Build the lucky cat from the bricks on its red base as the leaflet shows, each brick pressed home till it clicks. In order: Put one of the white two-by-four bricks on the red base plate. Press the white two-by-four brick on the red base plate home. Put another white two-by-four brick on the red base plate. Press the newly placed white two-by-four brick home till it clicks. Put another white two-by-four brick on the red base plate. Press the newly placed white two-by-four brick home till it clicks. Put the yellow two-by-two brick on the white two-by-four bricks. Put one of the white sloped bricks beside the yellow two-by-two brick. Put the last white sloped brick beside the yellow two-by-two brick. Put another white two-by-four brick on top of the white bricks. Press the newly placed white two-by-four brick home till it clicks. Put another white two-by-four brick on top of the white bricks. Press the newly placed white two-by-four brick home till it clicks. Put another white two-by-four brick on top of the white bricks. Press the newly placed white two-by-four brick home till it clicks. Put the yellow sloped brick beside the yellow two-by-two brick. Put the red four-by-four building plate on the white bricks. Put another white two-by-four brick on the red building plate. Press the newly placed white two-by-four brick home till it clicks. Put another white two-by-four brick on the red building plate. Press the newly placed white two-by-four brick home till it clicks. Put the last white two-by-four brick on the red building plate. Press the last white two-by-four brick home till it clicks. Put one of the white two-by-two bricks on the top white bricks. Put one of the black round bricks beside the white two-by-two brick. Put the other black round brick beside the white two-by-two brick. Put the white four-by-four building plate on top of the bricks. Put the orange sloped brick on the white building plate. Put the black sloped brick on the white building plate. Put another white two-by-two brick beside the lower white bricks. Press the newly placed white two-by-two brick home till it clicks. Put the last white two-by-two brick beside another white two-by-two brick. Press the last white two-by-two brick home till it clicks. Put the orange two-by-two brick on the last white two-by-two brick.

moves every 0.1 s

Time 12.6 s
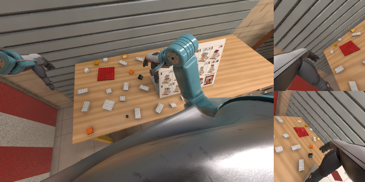C561 R512597332500600500459500591096t515488623i521606624m504606625e562604287 L405584316500600500541500409096t515512623i521394624m504394625e378566239 E475560

hold
Lm500502500
Li498500500m500519499
Li496500500m500544485
Li495500500m501556462
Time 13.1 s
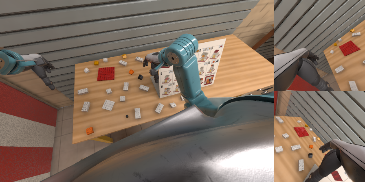C561 R512597332500600500459500591096t515488623i521606624m504606625e562604287 L405584316500600500541500409087t515512623i519395624m504425619e378566239 E475560

Li496500500m502543456
Lm502520467
hold
Lm500502493
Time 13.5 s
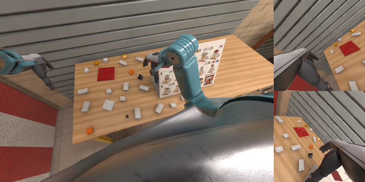C561 R512597332500600500459500591096t515488623i521606624m504606625e562604287 L405584316500600500541500409072t515512623i516395624m506456579e378566239 E475560

Li500503501m500500495
R500496501500498500500t500506501i500494501m500494500e504497506 L501504499500501500500t500494501i500510501m500500496
R499490502501494500500t500511501i500489501m500488500e508492514 L503510497500504500500t500489501
R499488502502485501500t500511501i500488501m500488500e521487516 L506524494500508500500t500492501i500507500
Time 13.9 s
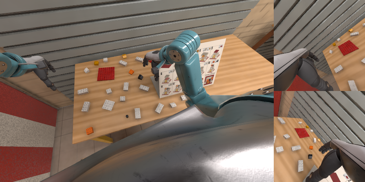C561 R512594333500600501453499588087t515496624i521597626m504598625e564602290 L406587315500600500538500407059t515505624i516404625m506456574e377566237 E475560

R499491500503476502500t500512500i500488500m500488500e539481514 L508539492500512500500t500494500i500503500
R501495498503469503500t500512500i500489500m500488500e554474509 L509551491500515500500t500497501i500504501
R502499495502464504500t500505500i500497500m500498500e550476500 L510557490500517500500t500497500i500501500
R504503493502462504500t501516500i500491500m500494500e535485491 L509560490500517500500
